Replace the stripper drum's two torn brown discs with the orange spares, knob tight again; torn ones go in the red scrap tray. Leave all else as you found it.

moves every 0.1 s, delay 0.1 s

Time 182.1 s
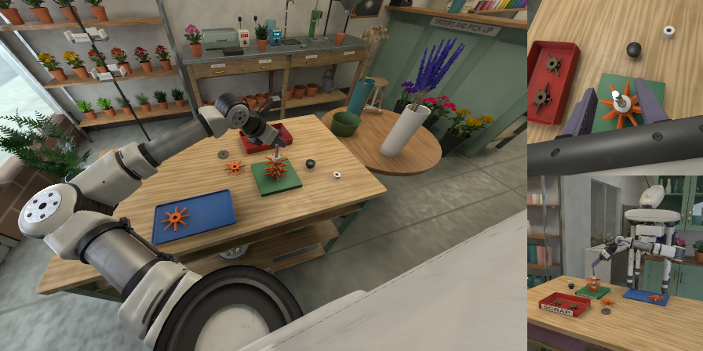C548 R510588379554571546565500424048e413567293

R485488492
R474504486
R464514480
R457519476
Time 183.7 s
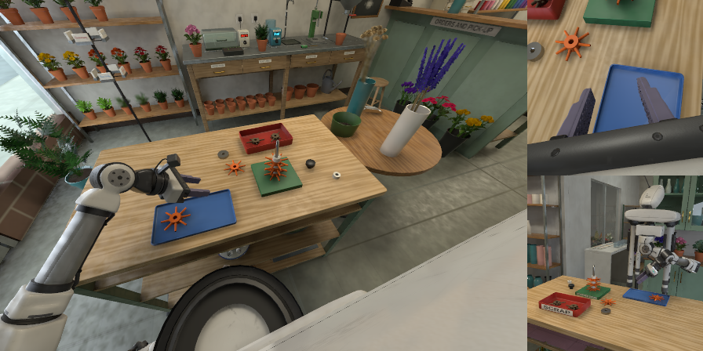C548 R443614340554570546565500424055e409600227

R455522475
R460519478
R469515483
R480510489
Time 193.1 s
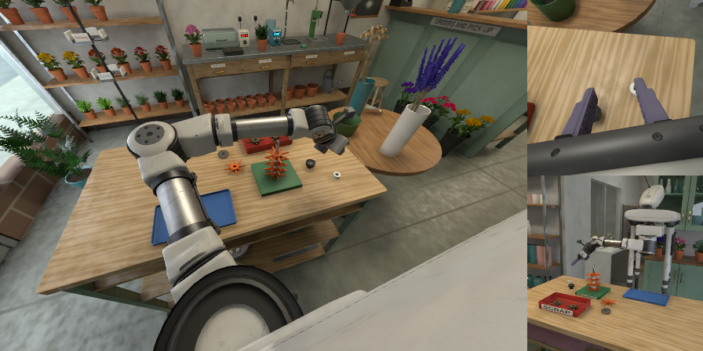C548 R566604380554571545565500424048e449561329

R523541500
R514540500
R507534499
R502522499
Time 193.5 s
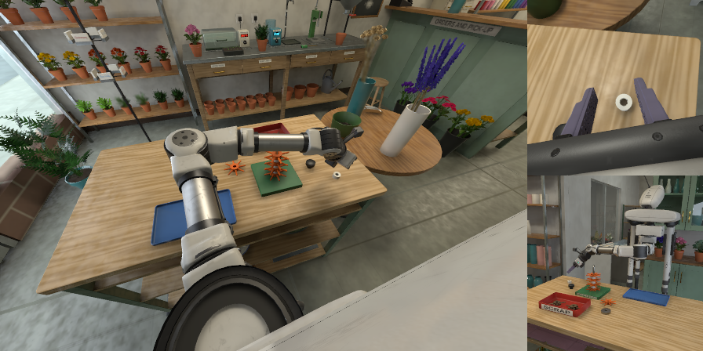C548 R574620380554571546565500424048e456571334

R501510500
R500502500
hold
hold
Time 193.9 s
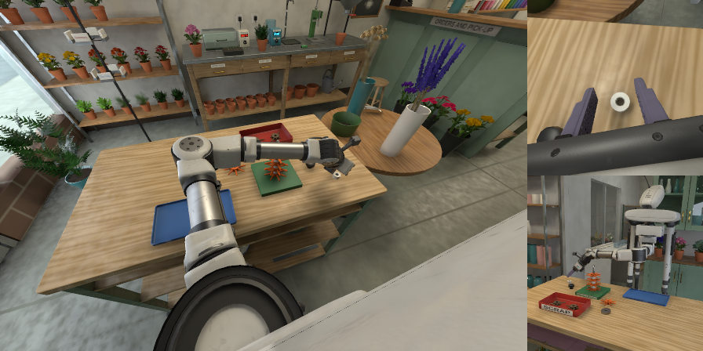C548 R575624380554571546565500424048e456573334

R500512500
R500525500
R500529500
R500523500
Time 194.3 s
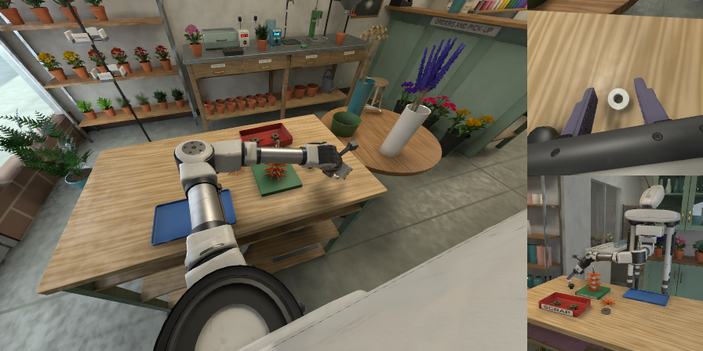C548 R575632380554571546565500424048e456578334

R500513500
R500505500
hold
R500500500500500500460
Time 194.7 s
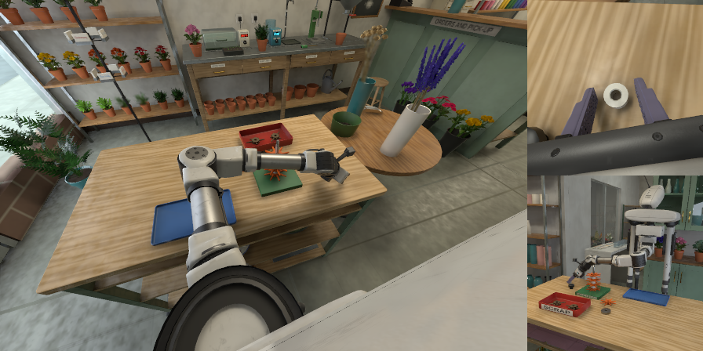C548 R575636380554571546565500424048e456581334

R500500500500500500460
R500500500500500500460
R500500500500500500460
R500500500500500500470
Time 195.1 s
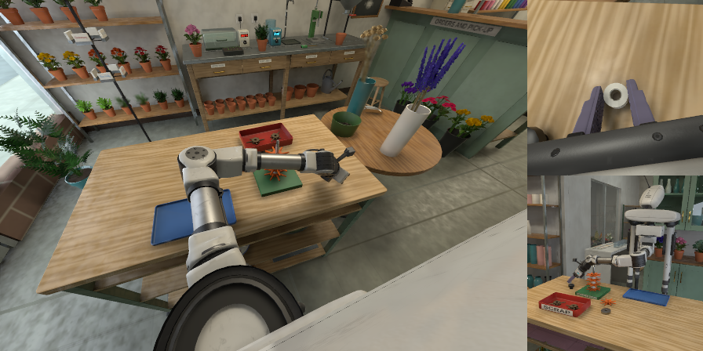C548 R575636380554571546565500424027e456581334

hold
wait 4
R499488500e499487500
R499475500
R497461500
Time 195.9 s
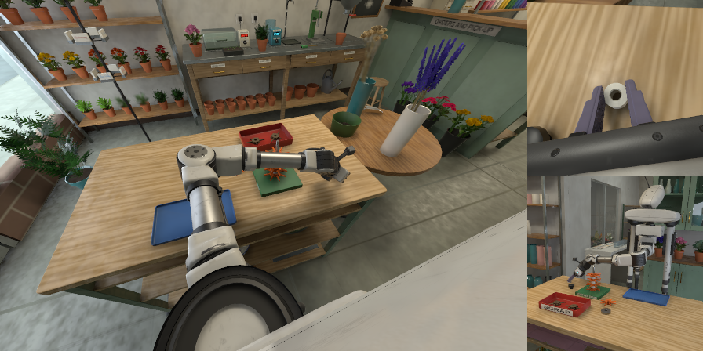C548 R574631380554571546565500424027e456577334

R493454500
R485451500
R478453500
R470458500
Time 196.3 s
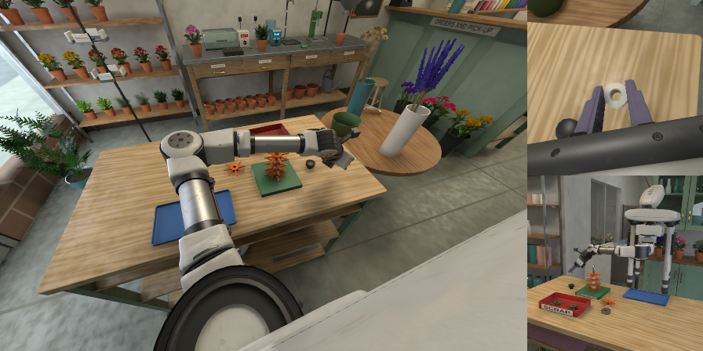C548 R569612380554571546565500424027e450565330

R464463500
R457470501
R454475500
R452479500
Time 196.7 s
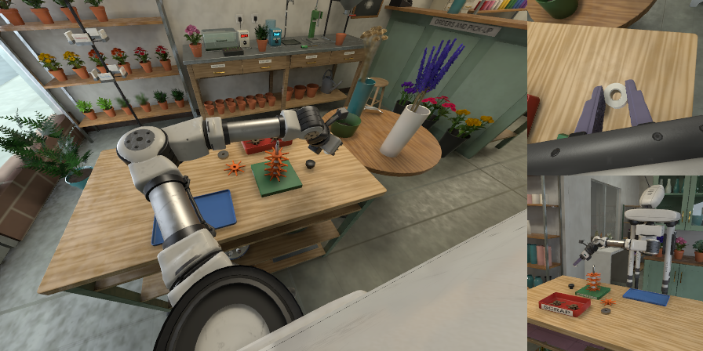C548 R551598379554571546565500424027e436559320

R452480500
R451481501
R451481501
R451481500
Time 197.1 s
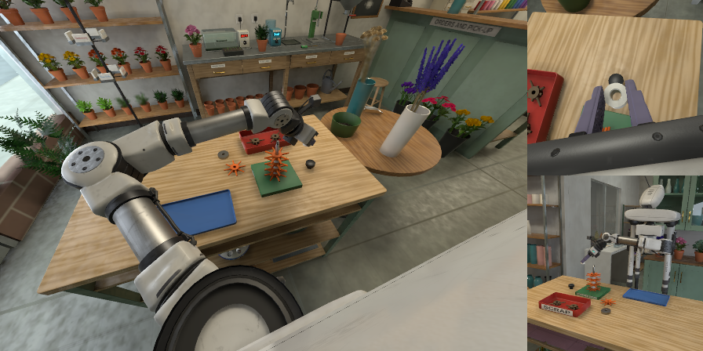C548 R531590379554570546565500424027e423559306

R453482500
R459486500
R467491501
R479502501
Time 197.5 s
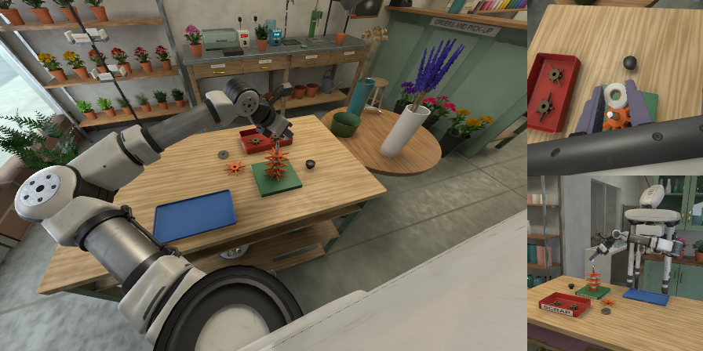C548 R513584379554571546565500424027e415562295

R490511500
R497511500
hold
R500500500
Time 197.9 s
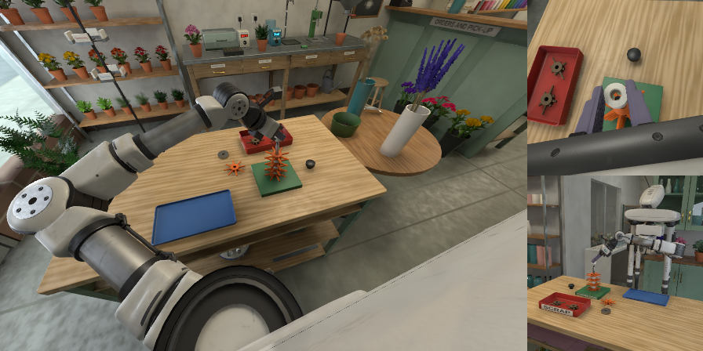C548 R510587379554571546565500424027e413565293

hold
R500501500
R500506500
R500511500
R500514500
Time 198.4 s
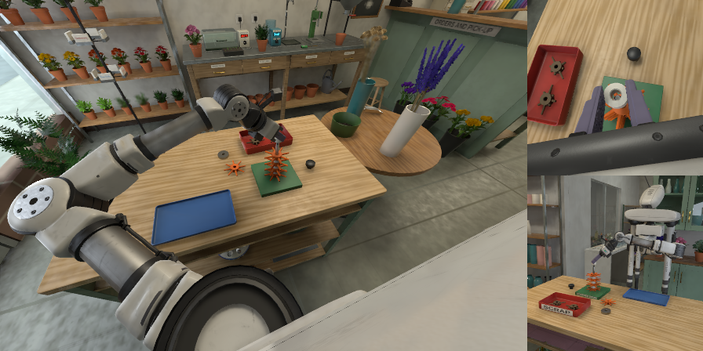C548 R510590379554571546565500424027e413566293

R500517500
R500523500
R500527500
R500525500
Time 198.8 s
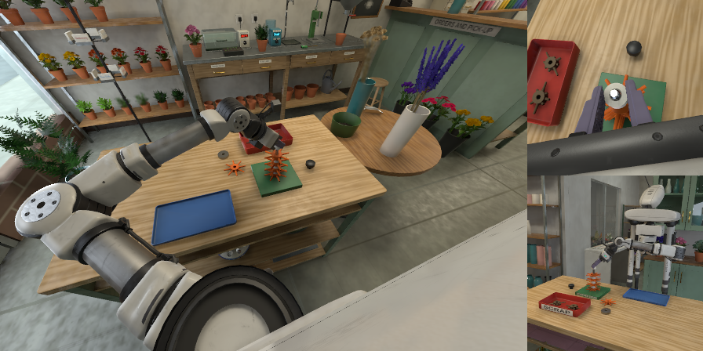C548 R510600379554571546565500424027e413570293

R500518500
R500510500
hold
hold
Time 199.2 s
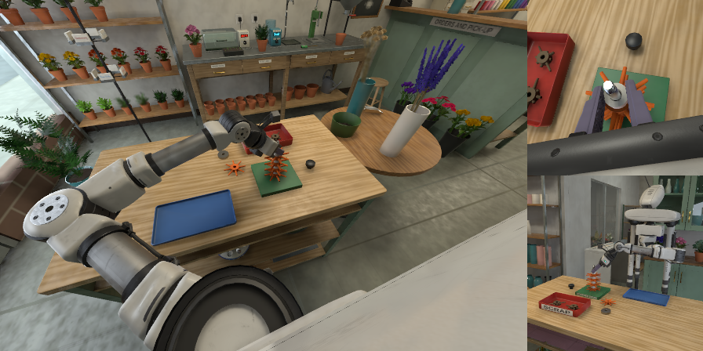C548 R510603379554571546565500424027e412572292

hold
R500500500500500500521
hold
hold
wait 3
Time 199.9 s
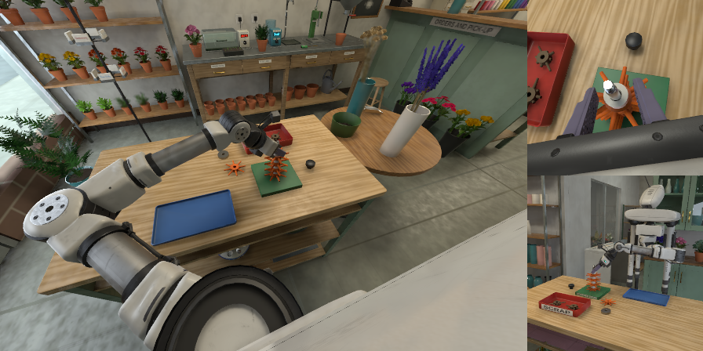C548 R510603379554571546565500424048e412572292

R500493500
R500482500
R500469500
R500459500
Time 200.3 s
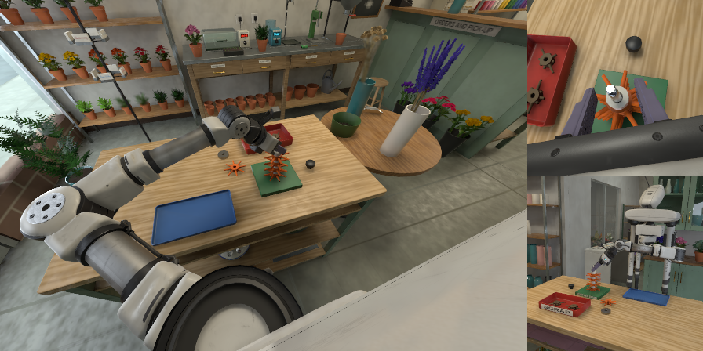C548 R510596379554571546565500424048e413569293

R497462501500500500507
R492476502
R482495505
R472512508
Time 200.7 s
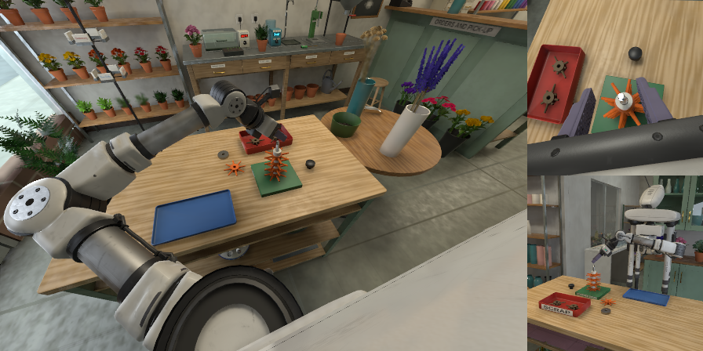C548 R507586380554571546565500424055e412565292

R463523510
R458528512
R456530512
R455530512
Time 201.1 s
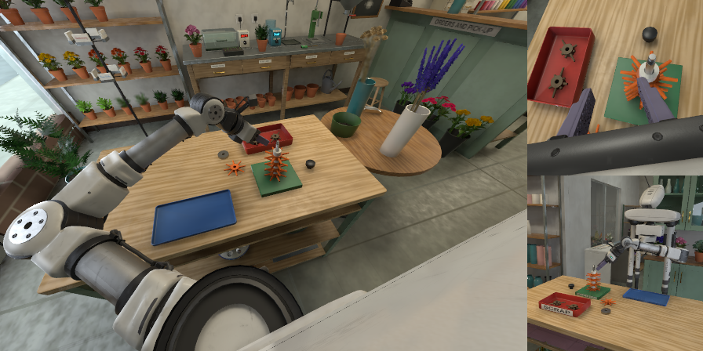C548 R490597384554571546565500424055e409576285

R456531512
R457532512
R462535510
R470539508
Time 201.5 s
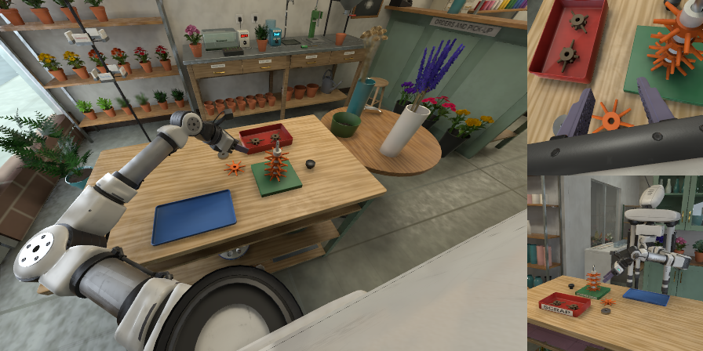C548 R470613389554571546565500424055e407586280

R480539506
R490534503
R497523501
R499511500
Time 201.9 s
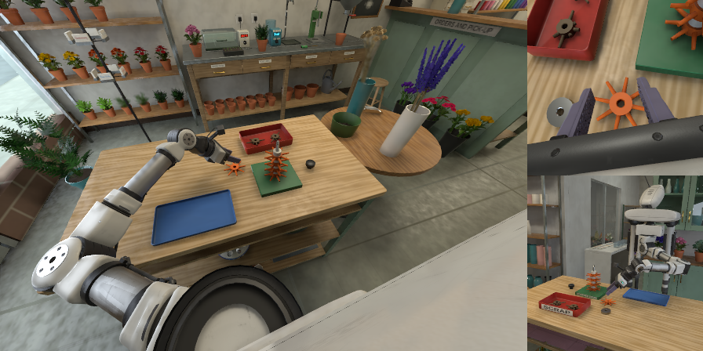C548 R466625390554571546565500424055e408594278

hold
hold
R501499500500501500500
hold
R500500500500500500500
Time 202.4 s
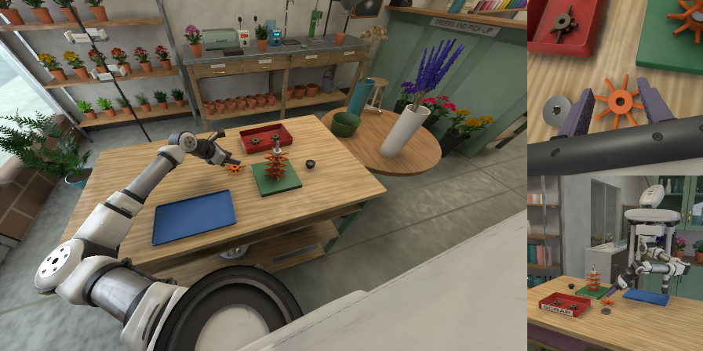C548 R466625390554571546564500424055e408594278

R500506500
R500517500
R500524500
R499524500
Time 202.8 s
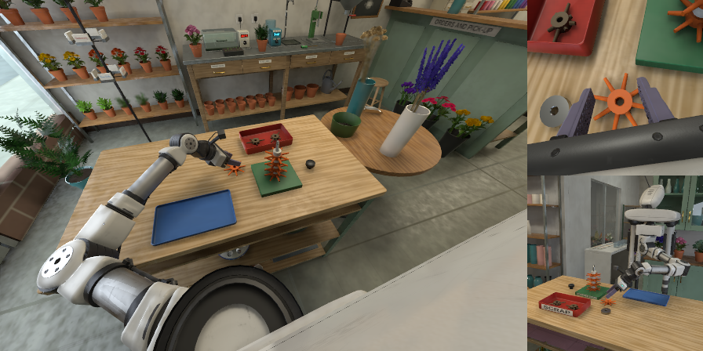C548 R466630390554571546565500424055e409597278

R499516500
R500508500
hold
hold
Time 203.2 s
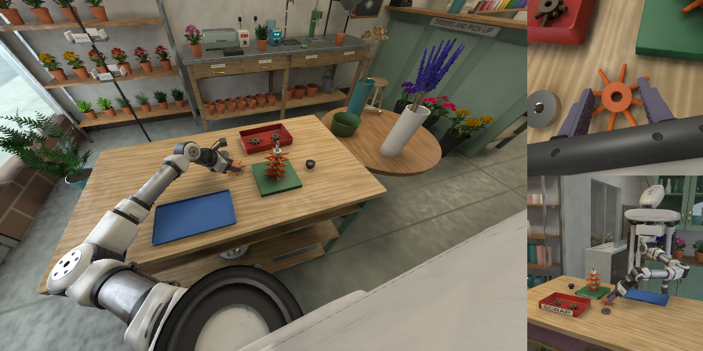C548 R466635390554571546565500424055e409599277

R500500500500500500460
R500500500500500500460
R500500500500500500460
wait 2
R500500500500500500460
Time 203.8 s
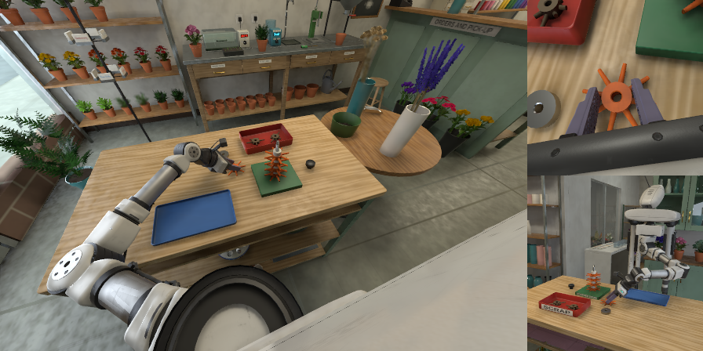C548 R466635390554571546565500424035e409599277

hold
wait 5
R500489500
R500476500
R502462499
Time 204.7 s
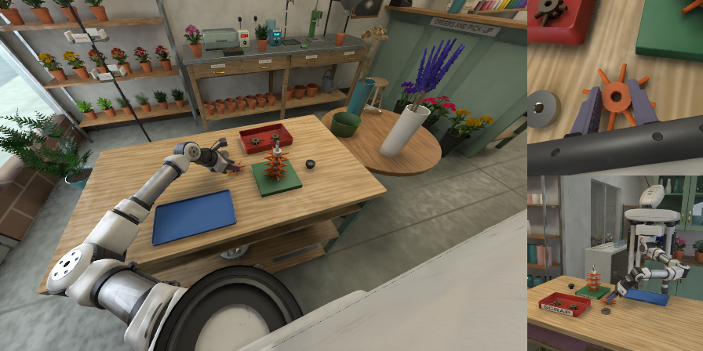C548 R466632390554571546565500424034e409597277

R505455498
R510451497
R515451497
R521454495
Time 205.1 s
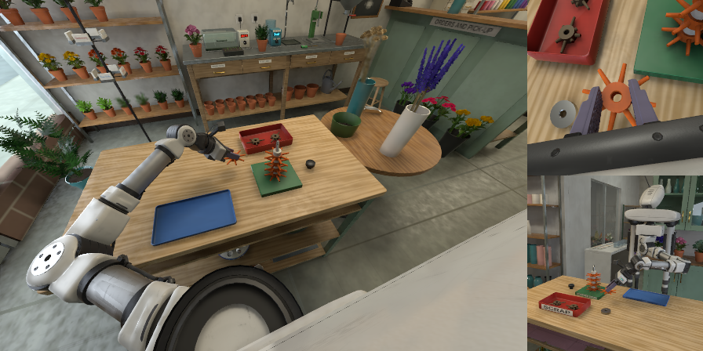C548 R469614389554571546565500424034e407586280

R526457493
R531461491
R536465490
R540471489
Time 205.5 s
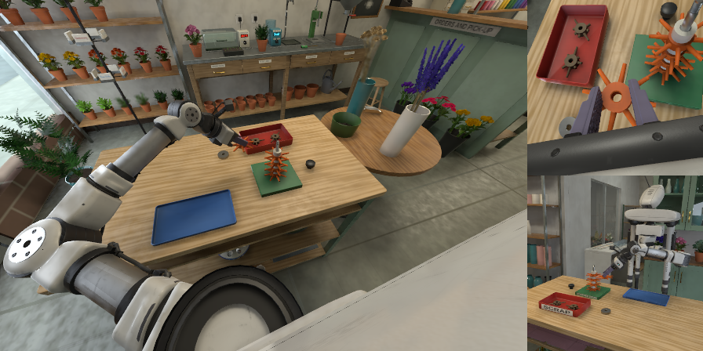C548 R481596386554571546565500424034e408575283

R542475489
R544478489500500500500
R544481488
R538486489
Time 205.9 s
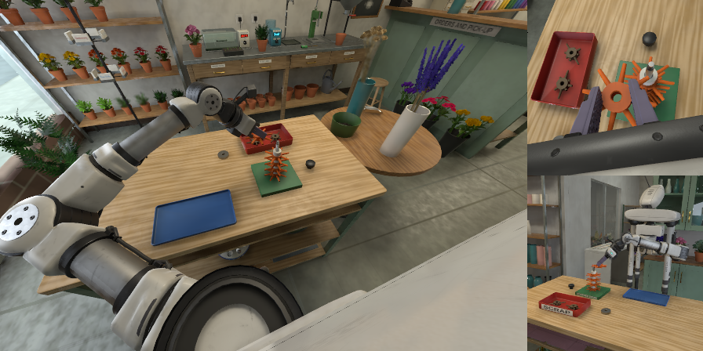C548 R499586382554571546565500424034e412565289

R530492492
R518503495
R509511497
R503510499
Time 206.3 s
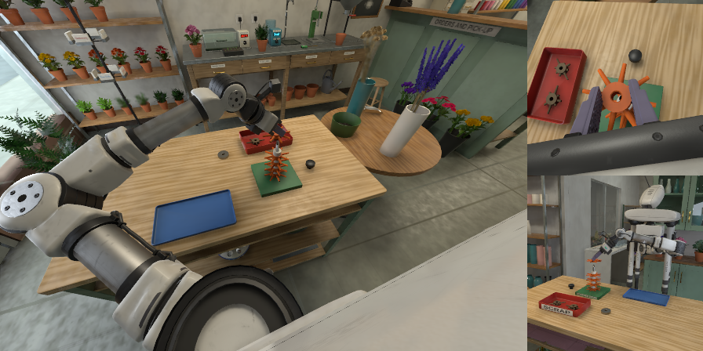C548 R510584379554571546565500424034e414562293

hold
hold
hold
R500505501
R500510501
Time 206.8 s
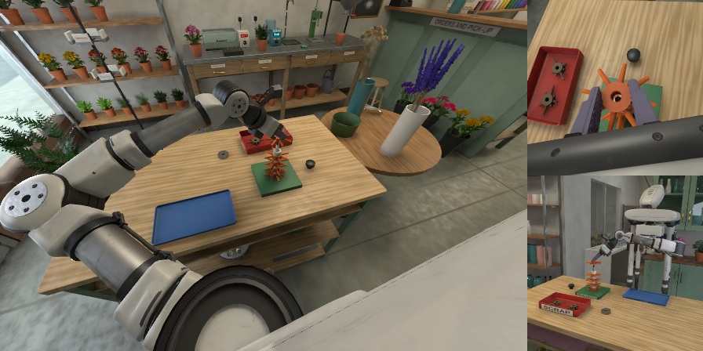C548 R510586379554571546565500424034e414562293

R501512500
R500513500
R500516500
R499519500
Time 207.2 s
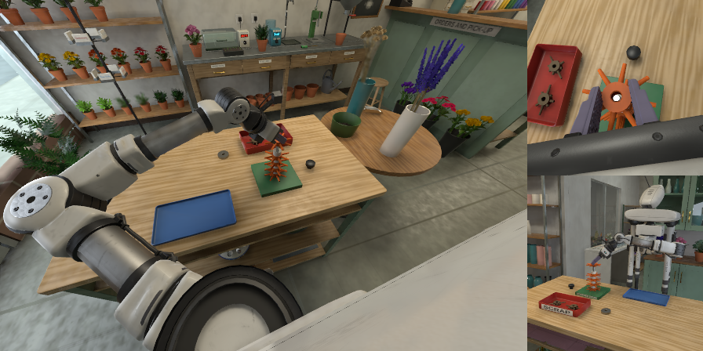C548 R511591379554571546565500424034e413565293

R500517500
R500513500
R500507499
R500503499
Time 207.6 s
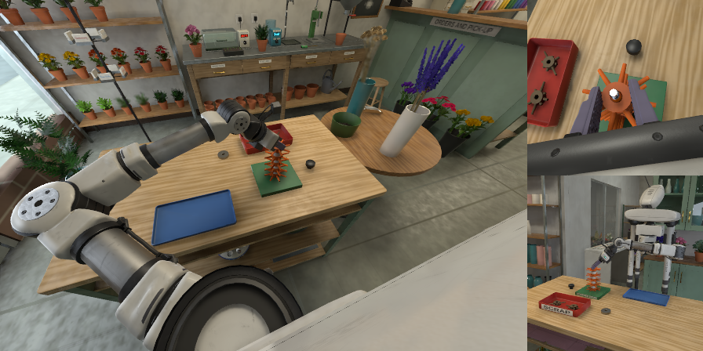C548 R511598379554571546565500424034e413568292

hold
hold
R500500500500500500521
hold
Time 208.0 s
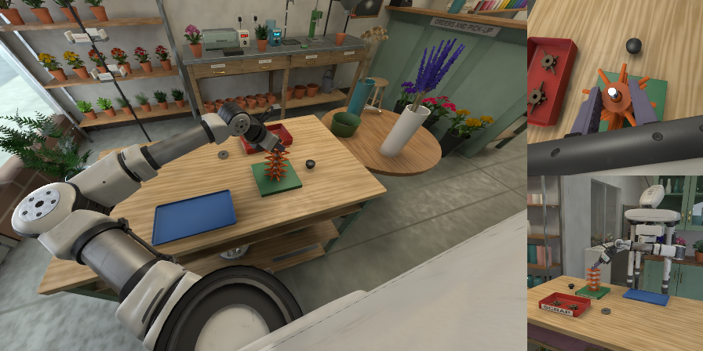C548 R511598379554571546565500424034e413568292

hold
hold
hold
hold
R500498500
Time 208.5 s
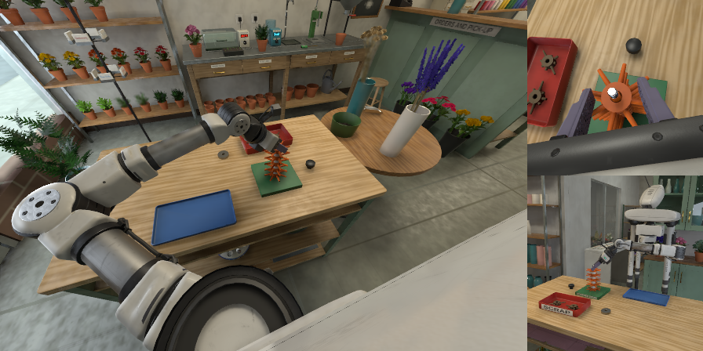C548 R511598379554571546565500424055e413568292

R500487500
R500475500500500500515
R498469501
R495471503
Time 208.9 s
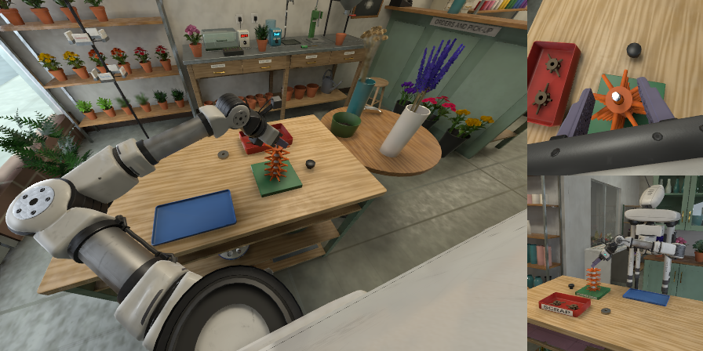C548 R510590379554571546565500424055e413564293

R486484508
R477500513
R466514519
R459520523
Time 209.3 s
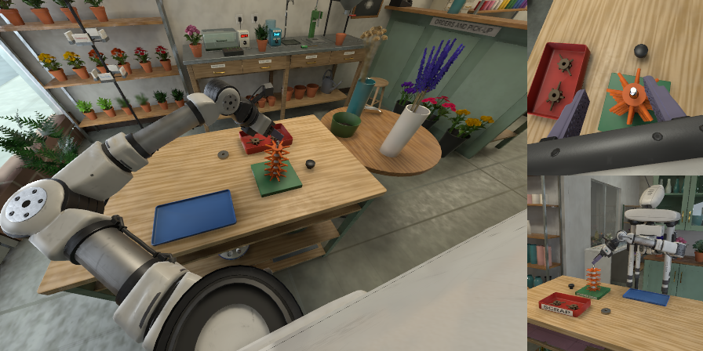C548 R501588384554571546565500424070e412566291

R455523525
R454523526
R455523526
R456522525
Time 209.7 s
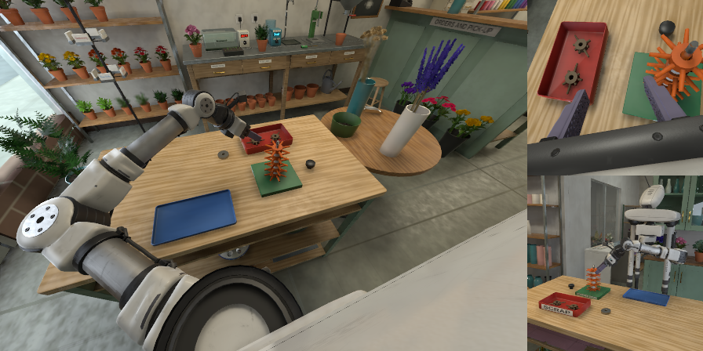C548 R482597394554571546565500424070e411576289

R455522525
R455523525
R456524525
R458525524
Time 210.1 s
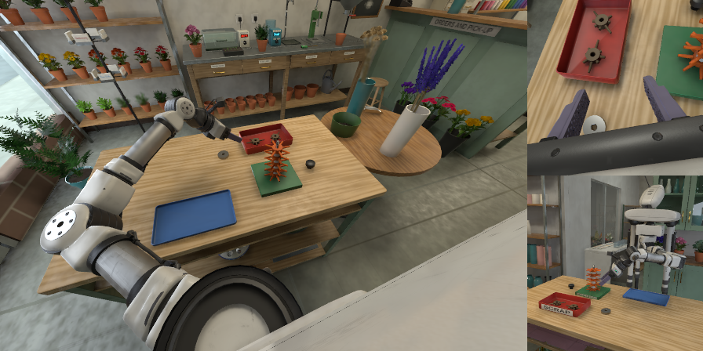C548 R463607405554571546565500424070e412583292

R464531521
R472537516
R483537509
R492529504
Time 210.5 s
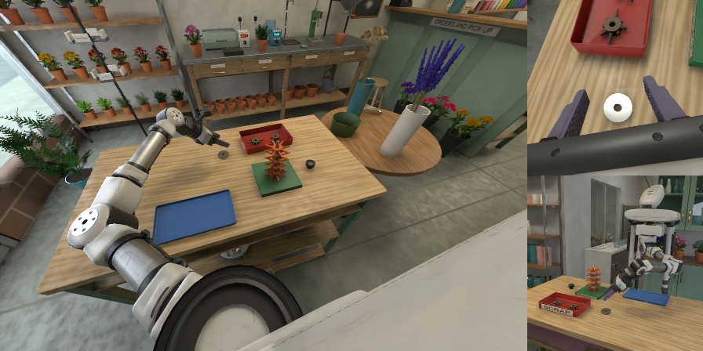C548 R450623411554571546565500424070e415590295

R498517501
hold
R500500500
hold
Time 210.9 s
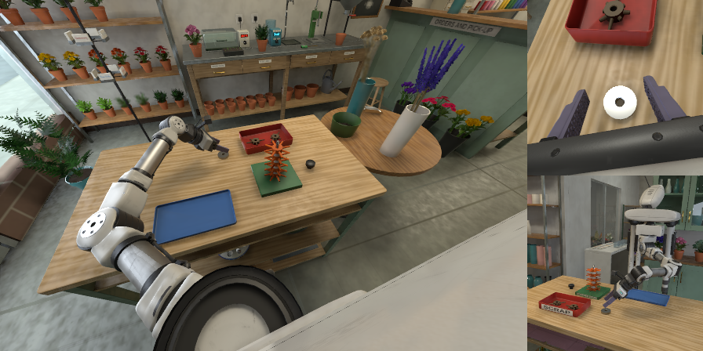C548 R450626411554571546565500424070e415593295

hold
hold
R500511500
R499523500
R499527500
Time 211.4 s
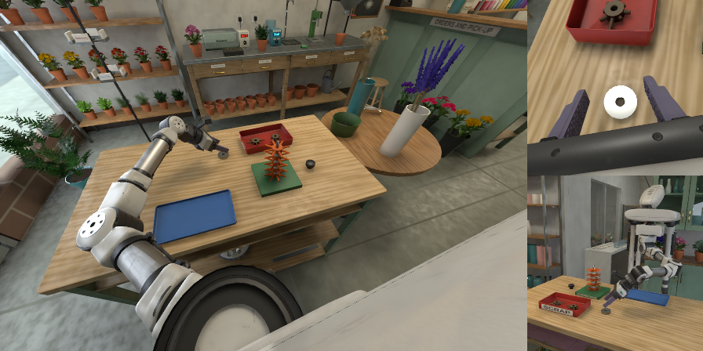C548 R450630411554571546565500424070e416595295

R500522500
R500512500
R500504500
hold
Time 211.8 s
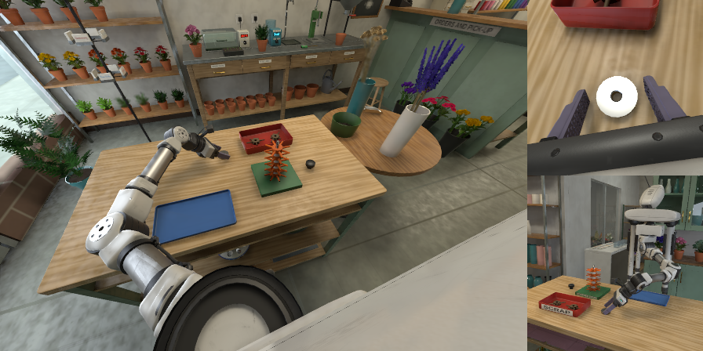C548 R450636411554571546565500424070e416598295

R500500500500500500460
R500500500500500500460
R500500500500500500460
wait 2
R500500500500500500460
R500500500500500500460
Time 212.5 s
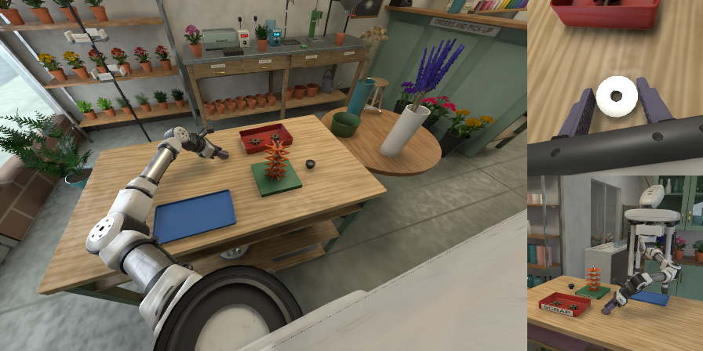C548 R450636411554571546565500424047e416598295

R500500500500500500490
R500500500500500500490
R500500500500500500490
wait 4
R500488500
R501475500
R506463497
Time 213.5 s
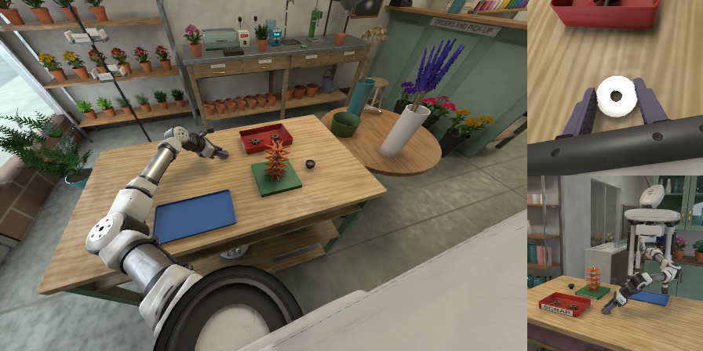C548 R450633411554571546565500424047e416595295

R513459493
R522461487
R532466482
R538471479
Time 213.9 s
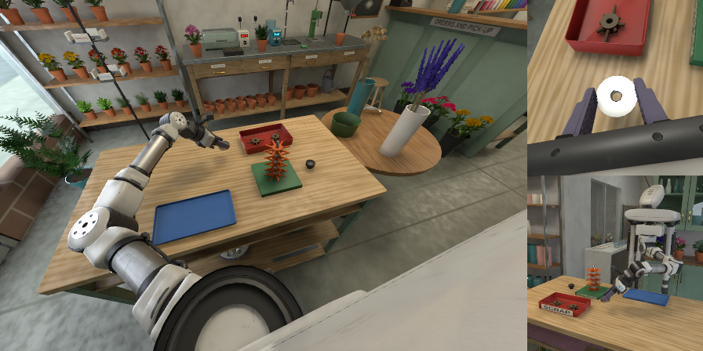C548 R457617408553571546565500424047e413587292

R540473477
R541474477
R540473477
R541473477
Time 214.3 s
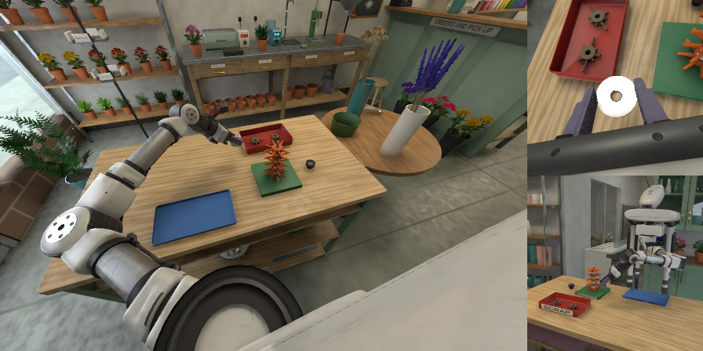C548 R476604397553571546565500424047e411580289

R541473477
R541474477e501482502
R541474477e504481506
R541474477
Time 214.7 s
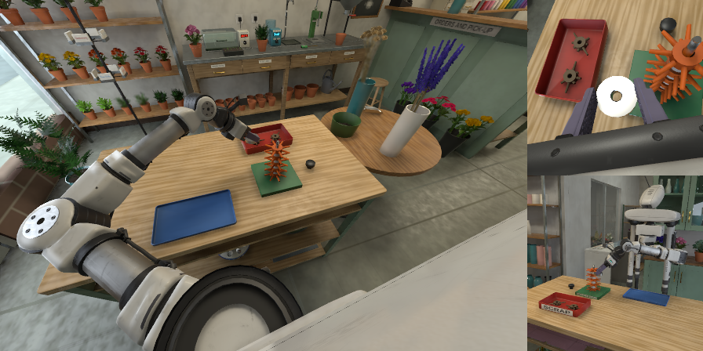C548 R491594389554571546565500424047e411572290

R539474478
R534479481
R527487485
R517499490
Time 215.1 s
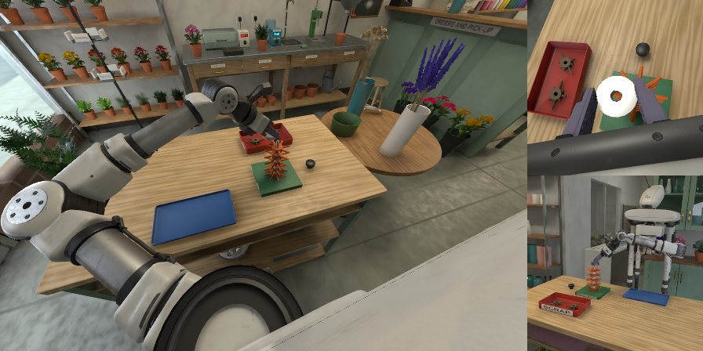C548 R507584381554571546565500424047e413563293

R509509495
R503509498
hold
hold
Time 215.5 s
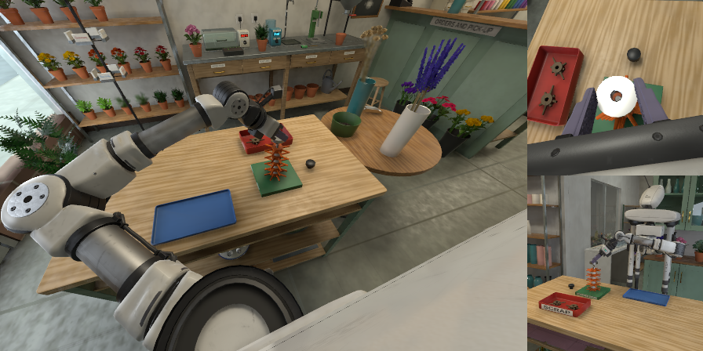C548 R511586379554571546565500424047e413563293

hold
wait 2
R500501501
hold
hold
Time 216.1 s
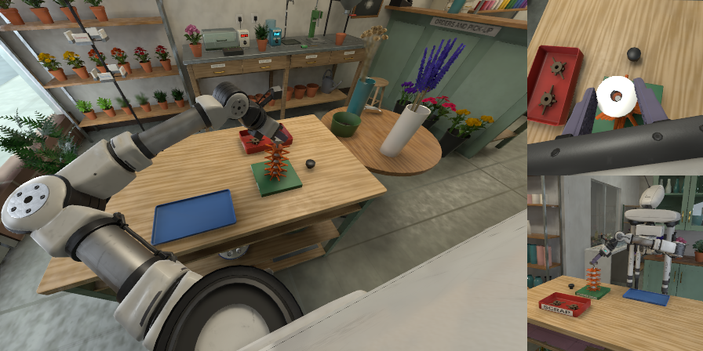C548 R510587379554571546565500424047e413563293

hold
R500505500
R500510499
R500513499
R500513500
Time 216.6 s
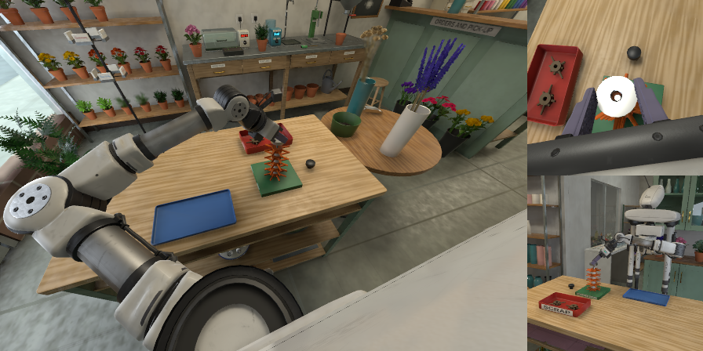C548 R510590379554571546565500424047e413565293

R500513500
R500512500
R500507500
hold
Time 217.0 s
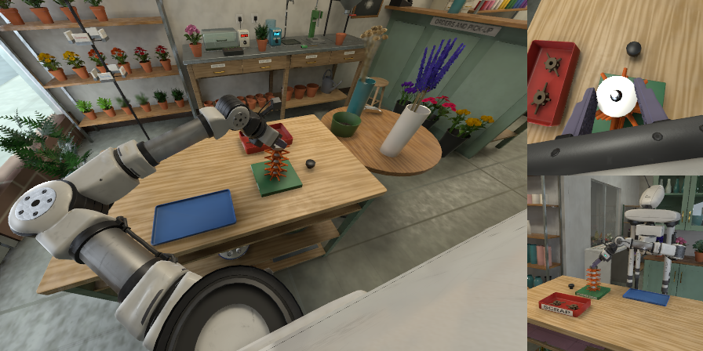C548 R510595379554571546565500424047e413567292

hold
R500501500500500500523
hold
hold
hold
